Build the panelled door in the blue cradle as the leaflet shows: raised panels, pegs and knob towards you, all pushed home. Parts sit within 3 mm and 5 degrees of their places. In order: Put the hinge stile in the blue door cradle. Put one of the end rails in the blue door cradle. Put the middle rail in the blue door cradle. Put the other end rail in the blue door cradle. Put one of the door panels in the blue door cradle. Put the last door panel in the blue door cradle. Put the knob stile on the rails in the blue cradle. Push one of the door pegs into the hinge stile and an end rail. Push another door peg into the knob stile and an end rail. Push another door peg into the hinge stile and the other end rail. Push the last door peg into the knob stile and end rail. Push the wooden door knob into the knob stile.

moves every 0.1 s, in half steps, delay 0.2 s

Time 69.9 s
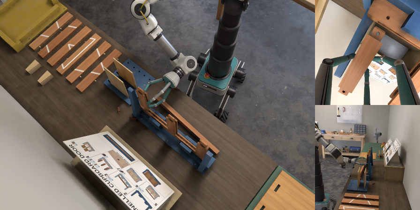C568 R466813378430501429571501430049t500453703i521510700m479509700e464764484

R504518501
R504522501
R502526502
R502528502
R502530502
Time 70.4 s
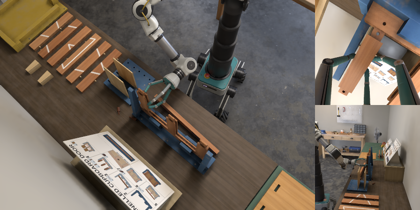C568 R466817378430501429571500430049t500453703i521510700m479509700e465766484

R502526502
R502522502e507506495
hold
R502504500
hold
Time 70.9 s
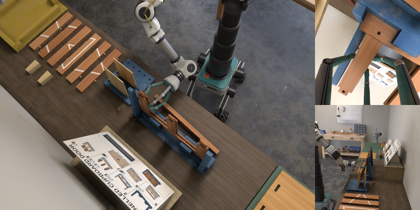C568 R466823378430501429571500430049t500453703i521510700m479510700e468769483

hold
R505500503t500522498i502503500m498503500
R509498509t500507500i501501500m500501500
R527492528t500499500i501499500m500499500
R546488545t500495500i501497500m499496500
R553486554t500496500i501497500m498498500
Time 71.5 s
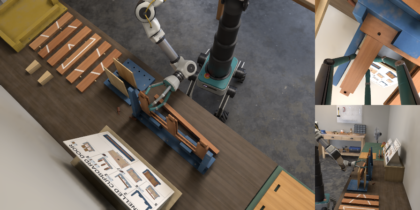C568 R466823379430501429571501430050t500457703i521514700m479514700e468769483

R549484551t500497500i502500500m498499500e497506517
R532490533t500494498i510507500m489507500
R517494516t500490497i519512499m482512499
Rt500493497i517511499m484511499
Rt500498498
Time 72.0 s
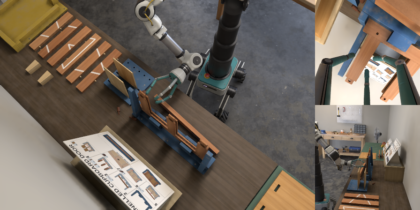C568 R475821388430502429571501430060t500448703i526513700m474512700e468770487

Rt500503499i503503500m497503500
Rt500504499
Rt500504500
Rt500504500
R504498499t500505500
